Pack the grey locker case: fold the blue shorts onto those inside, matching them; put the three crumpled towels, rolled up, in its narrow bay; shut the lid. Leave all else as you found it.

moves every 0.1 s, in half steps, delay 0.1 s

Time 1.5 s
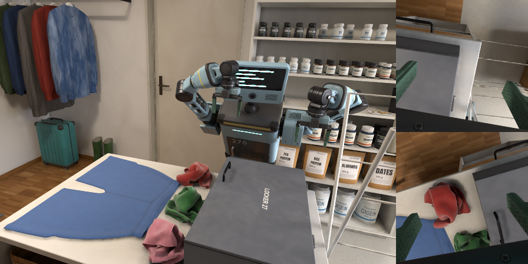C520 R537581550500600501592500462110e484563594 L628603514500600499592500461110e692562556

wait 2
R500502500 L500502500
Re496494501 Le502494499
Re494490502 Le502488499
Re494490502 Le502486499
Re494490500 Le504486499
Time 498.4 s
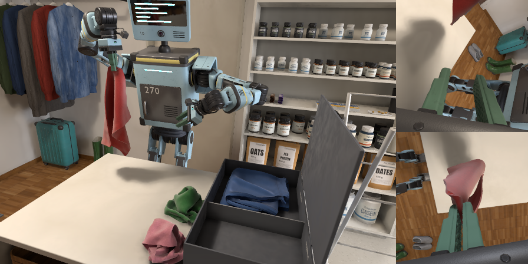C520 R410532539510599497478500403004e361508597 L477590536426559532496448585031e575559570

hold
hold
hold
hold
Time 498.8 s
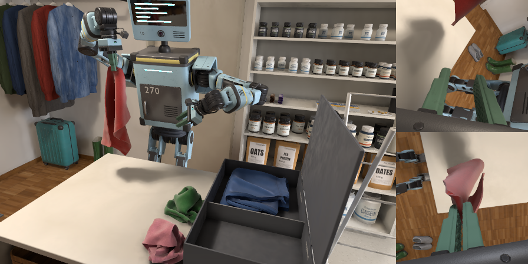C520 R410532539510599497478500403004e361508597 L477590536426559532496448585031e575559570

hold
hold
hold
hold
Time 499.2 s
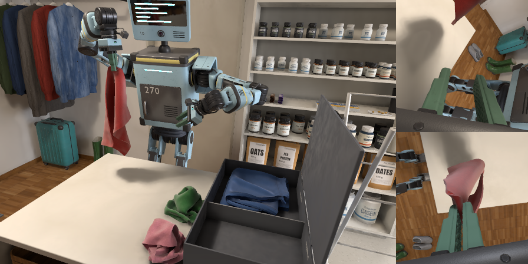C520 R410532539510599497478500403004e361508597 L477590536426559532496448585031e575559570

hold
hold
hold
hold
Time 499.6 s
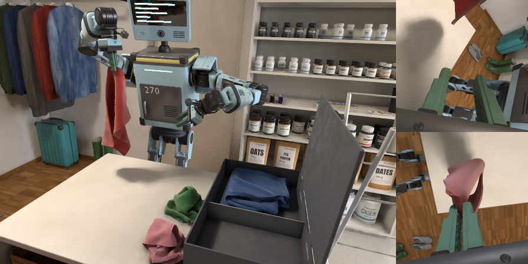C520 R410532539510599497478500403004e361508597 L477590536426559532496448585031e575559570

hold
hold
hold
hold
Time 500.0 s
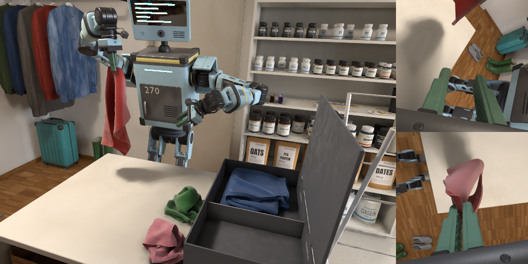C520 R410532539510599497478500403004e361508597 L477590536426559532496448585031e575559570

hold
hold
hold
hold
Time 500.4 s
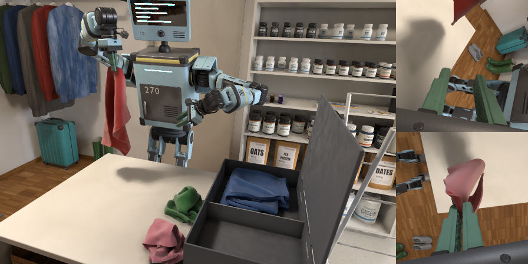C520 R410532539510599497478500403004e361508597 L477590536426559532496448585031e575559570

hold
hold
hold
hold
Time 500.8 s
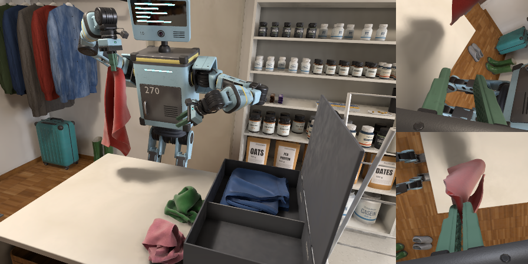C520 R410532539510599497478500403004e361508597 L477590536426559532496448585031e575559570

hold
hold
hold
L492508484471504507529
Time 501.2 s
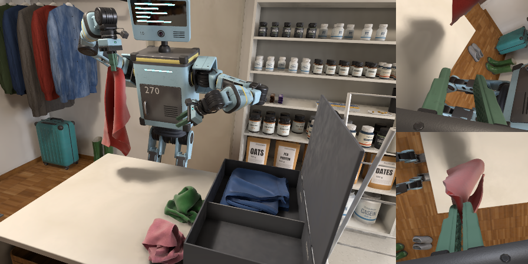C520 R410532539510599497478500403004e361508597 L477590536426559532496448585031e575559570

L485514467444508514500
L485516461433510514500
L487514460430512510500
L488512462429514509500
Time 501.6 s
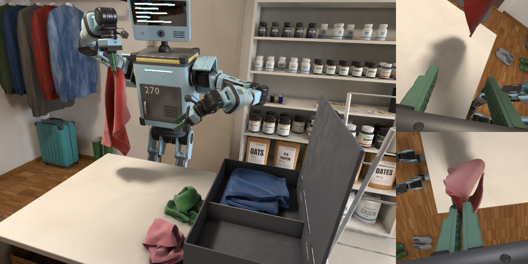C520 R410532539510599497478500403004e361508597 L474593529422562513505486599060e577560572

L488510462428514505500
L489510461427512501500
L492508463426514499500
L493506465427516495500
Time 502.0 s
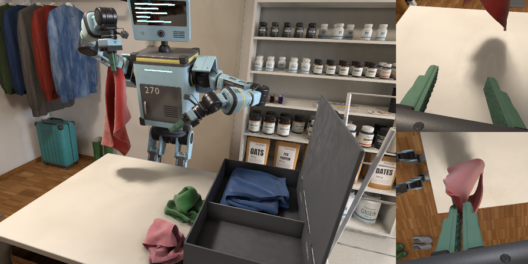C520 R410532539510599497478500403004e361508597 L472595521420559487516541590060e578561573

L493504465428514492500
L491504467427514488500
L491502467426516486500
L492498469425516483500
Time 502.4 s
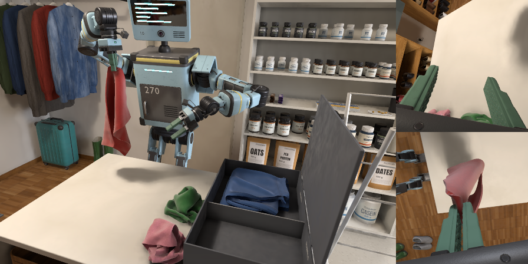C520 R410532539510599497478500403004e361508597 L470596514421551466530580552060e578562574

L494498470424514481500
L496496474426512480500
L494494475425512476500
L493494477424512474500
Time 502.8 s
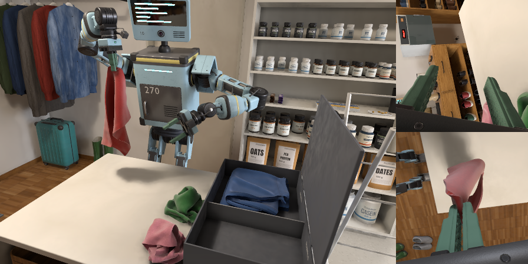C520 R410532539510599497478500403004e361508597 L468595508423537449545589497060e577566575

L491492478424512474500
L492490482425510472500
L491490484425508472500
L491490486425506472500
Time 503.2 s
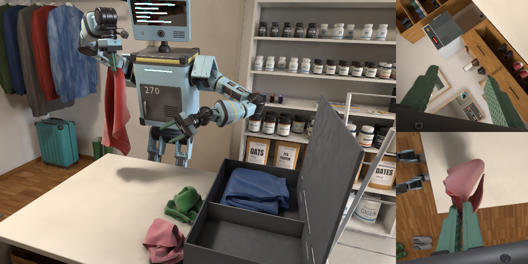C520 R410532539510599497478500403004e361508597 L466593504423521439558562448060e575574576

L490490489425506470500
L489490493425504470500
L488490496425502470500
L487490498425502470500
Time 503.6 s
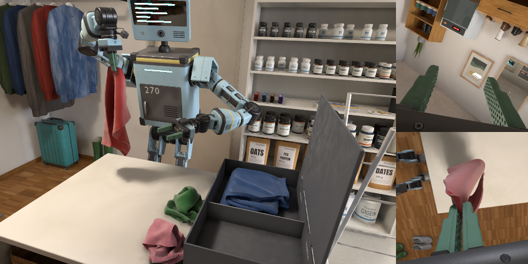C520 R410532539510599497478500403004e361508597 L464591502423501436564509423060e571587579

L485488501425502470500
L485490505424500472500
L485490507424498474500
L486492509424496474500e400596554
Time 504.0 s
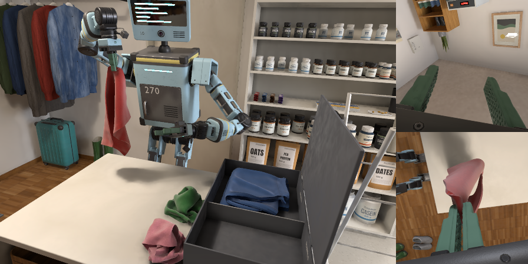C520 R410532539510599497478500403004e361508597 L461589503421482442559453434060e561604586

L485492511425496476500
L485496513425494478500
L486496515424494479500
L485496518424492481500
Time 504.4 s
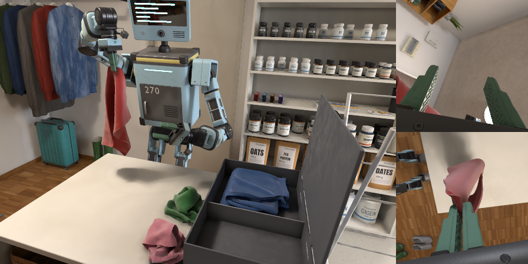C520 R410532539510599497478500403004e361508597 L458588505418467454548416475060e539622597

L485496520424492485500
L486498521424492487500
L486500521425492489500
L487502523425492491500
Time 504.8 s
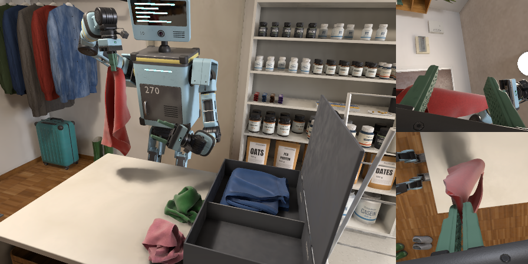C520 R410532539510599497478500403004e361508597 L455588509415455472538412528060e523626597

L489504525427492495500
L490506527427492497500
L490508527429492500500
L492508528430494504500
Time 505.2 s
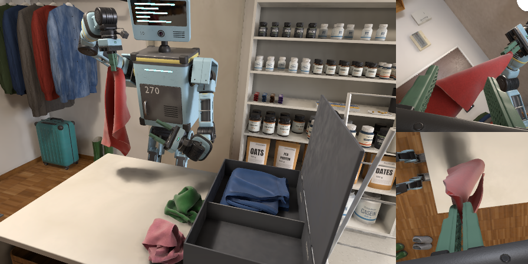C520 R410532539510599497478500403004e361508597 L452590515415448495532440573060e515625593

L492510528429494507500
L495512529430494510500
L496512527439496512500
L497508518463498508500
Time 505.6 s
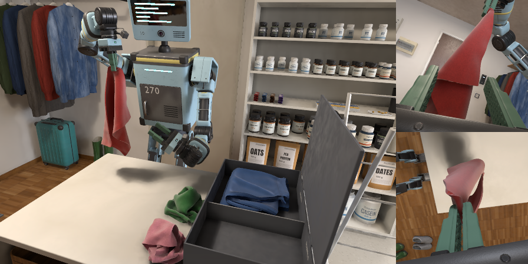C520 R410532539510599497478500403004e361508597 L451592521418446520532487594060e510622586

L498502507486500502500
L500500500
hold
hold
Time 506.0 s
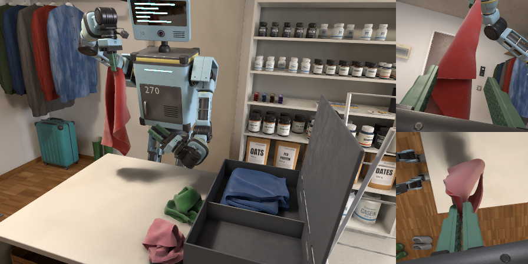C520 R410532539510599497478500403004e361508597 L451593523419447526532499595060e509621584

R500500500500510500500 L496500501501500504500
R500500500500522500500 L494498502502500506497
R500500500500526500500 L492498502502500506500
R500498500500528500500 L492498502502500508500
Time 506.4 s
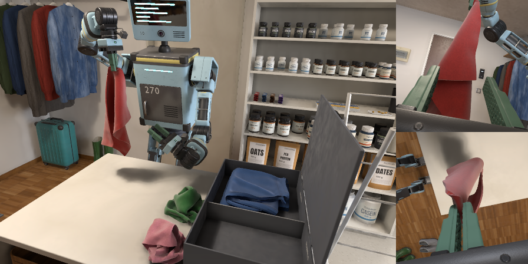C520 R410532539510599496467500405004e361508598 L450592523421444526532499595057e508621584

R499500498500530500500 L492500502502502508500
R499500498500530500500 L494500502502502508500
R500500500500530500500 L492498501502500508500
R500500500500532500500 L492498501502500508496
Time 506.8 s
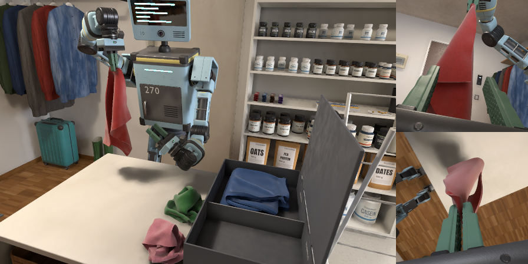C520 R410532538509599494448500415004e360507598 L449592524425439525532499595057e505621584

R500500500500534500500 L492498502502500508500
R500498500500534500500 L492498502502500508500
R500498500500536500500 L490500503502500508500
R500500500500536500500 L490500503503500510496
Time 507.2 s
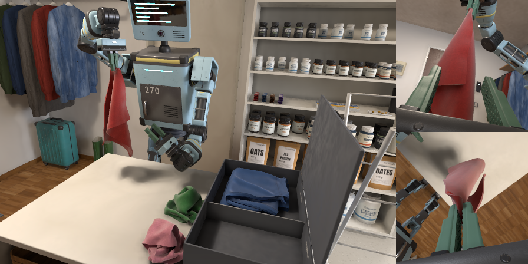C520 R410532538507599492428500431004e360505599 L447592524428435524532499595053e503621585

R502500499499536498500 L490498503503500510500
R502500499499538498500 L490498501503500510500
R500500500500538500500 L492498501503502510500
R500500500502538499500e506486506 L492500502503502510496
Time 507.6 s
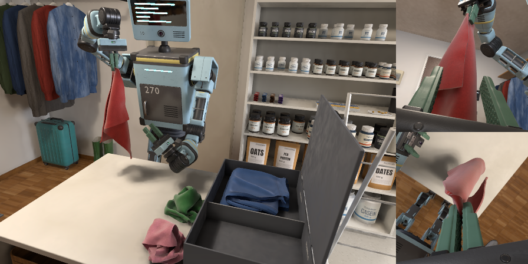C520 R410532538505599490411500454004e360504600 L445591524433429522533499595049e499621586

R500500500502540499500 L490498503503500510500
R500500500500540500500 L490498503503500510500
R500498500498538501500 L490498503502500508500
R500500500500538500500 L490498503502500508497
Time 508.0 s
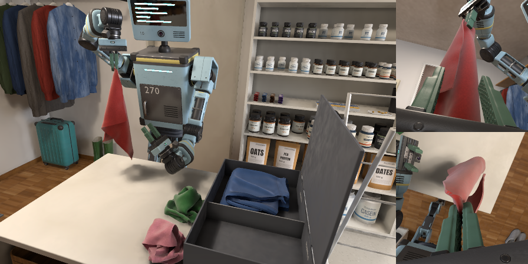C520 R410532538502599490402500482004e362501601 L443591525439424521533499594045e496620587

R500500500500536500500 L490500503503500510500
R498498501500536500500 L492500501503500510500
R498498501500536500500 L492498501503500510500
R500500500500536500500 L492498502502502508496
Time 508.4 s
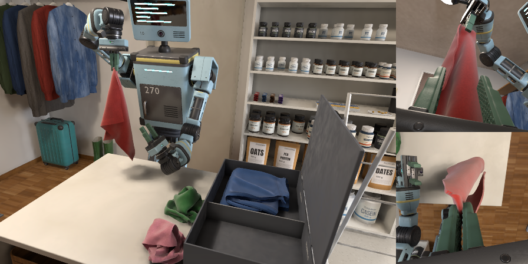C520 R410532538499599489400500509004e363499602 L441591526444419519533499594042e492620587

R500500500500534500500 L492500502502502508500
R501500502500532500500 L492500502502500508500
R501500502502530499500 L492500502502500508500
R500500500502530499500 L492500502502500508500
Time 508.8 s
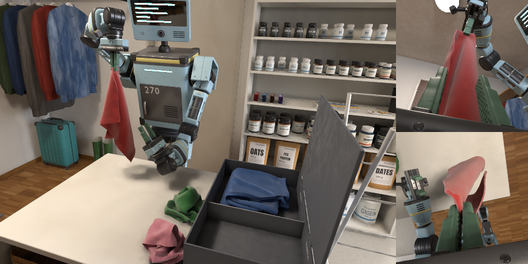C520 R410532539497599490406500534004e364498602 L439591526449416518534500594038e489619587

R500500500500530500500 L494498500502500508500
R500500500500528500500 L494498500502500508496
R500500500500528500500 L492500502502500506500
R498500501500526500500 L494500502502500506500
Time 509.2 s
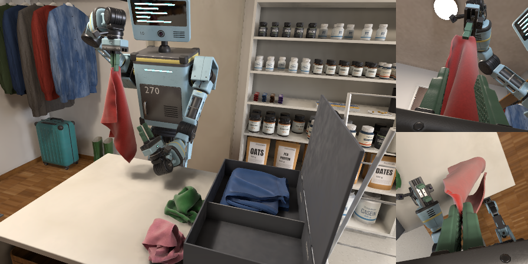C520 R410532538495600492415500553004e366497602 L437590526454413516534500594034e487618587

R501498502500516500500
L498500501
R500500500
hold
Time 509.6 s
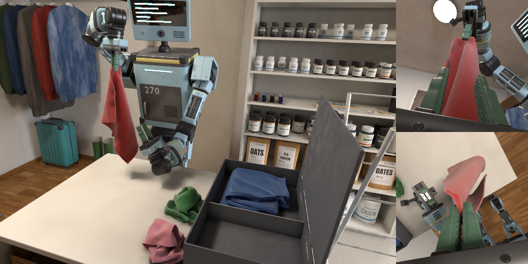C520 R410532539494599492421500561004e367496603 L437590527456412516534500594034e485618587

L500500500
hold
hold
hold
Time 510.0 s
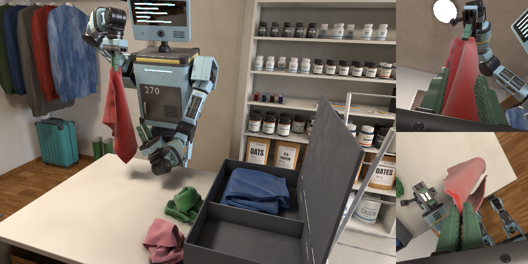C520 R410532539494599492421500561004e367496603 L437590527456412516534500594034e485618587

hold
hold
hold
hold
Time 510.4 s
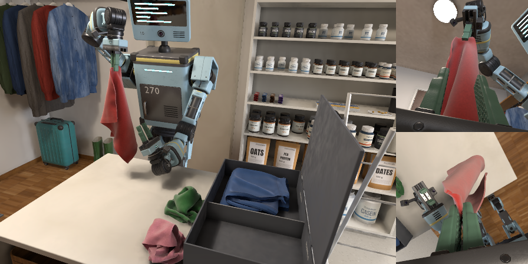C520 R410532539494599492421500561004e367496603 L437590527456412516534500594034e485618588

hold
hold
hold
hold
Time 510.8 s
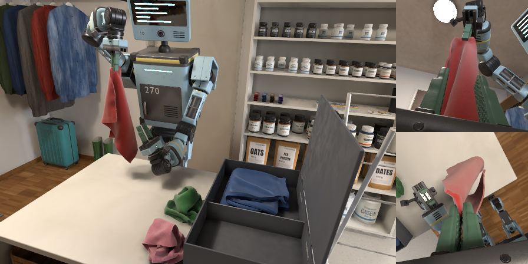C520 R410532539494599492421500561004e367496603 L437591527456412516534500594034e485618588

hold
hold
hold
hold
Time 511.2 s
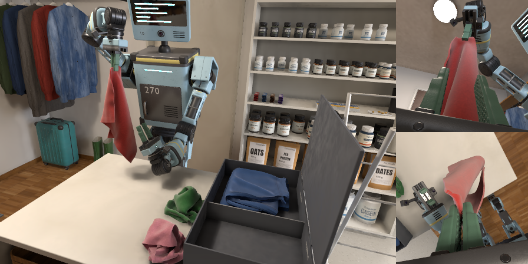C520 R410532539494599492421500561004e367496603 L437590527456412516534500594034e485618588

hold
hold
hold
hold
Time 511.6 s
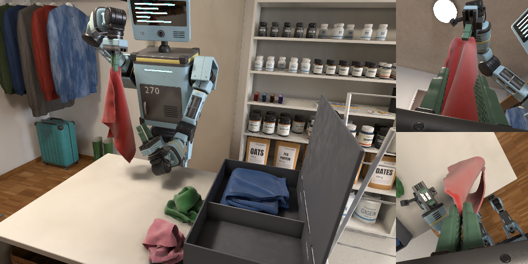C520 R410532539494599492421500561004e367496603 L437590527456412516534500594034e485618588

hold
hold
hold
hold
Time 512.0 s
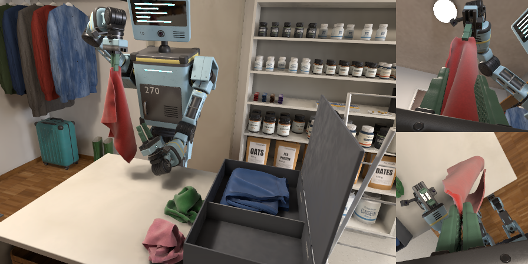C520 R410532539494599492421500561004e367496603 L437590527456412516534500594034e485618588

hold
hold
hold
hold
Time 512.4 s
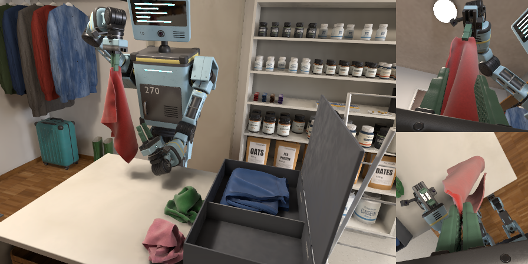C520 R410532539494599492421500561004e367496603 L437590527456412516534500594034e485618588

hold
hold
hold
hold
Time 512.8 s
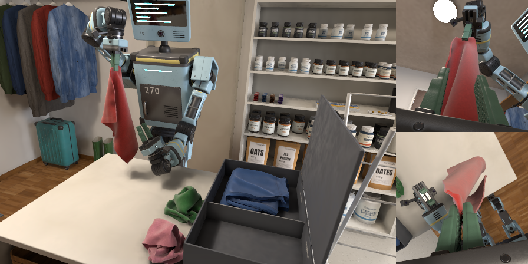C520 R410532539494599492421500561004e367496603 L437590527456412516534500594034e485618588

hold
hold
hold
hold
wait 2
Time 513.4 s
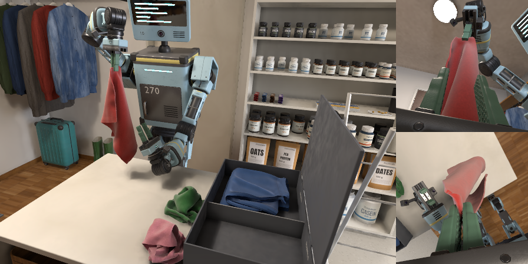C520 R410532539494599492421500561004e367496603 L437590527456412516534500594034e485618588

hold
hold
hold
hold
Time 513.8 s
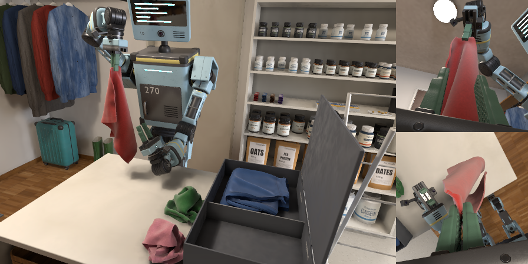C520 R410532539494599492421500561004e367496603 L437590527456412516534500594034e485618588

hold
hold
hold
hold
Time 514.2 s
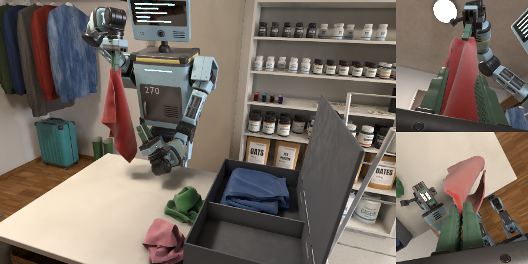C520 R410532539494599492421500561004e367496603 L437590527456412516534500594034e485618588

hold
hold
hold
hold
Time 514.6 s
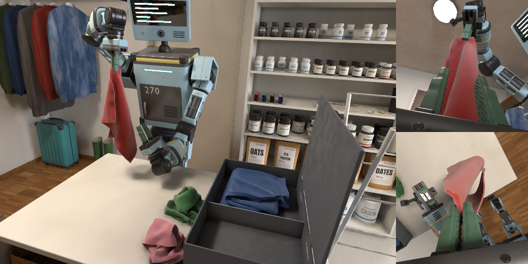C520 R410532539494599492421500561004e367496603 L437590527456412516534500594034e485618588

hold
L491494499501502502500
L484488497501502504500e498494488
L479486494501502504500
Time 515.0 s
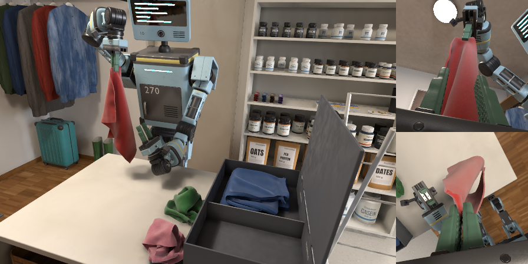C520 R410532539494599492421500561004e367497603 L436590527456412516534500594034e485617587

L477488493501502504497
L475486494502504506500
L475484495502504506500
L475484495501502504500
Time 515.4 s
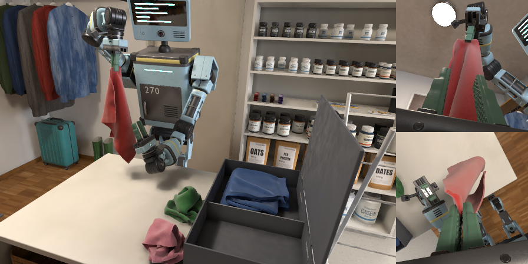C520 R410532539494599492421500561004e367496603 L431587525460410516536500593031e483615584

L477484493501502504500e495488485
L479486494501502504500e494486483
L482490495503502503500e490486489
L489492497e492490494
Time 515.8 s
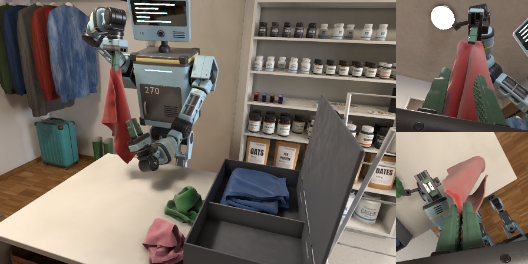C520 R410533539494599492421500561004e367497603 L426584524463408515538500592031e480612581

L496498499e497498499
Le500502500
hold
hold
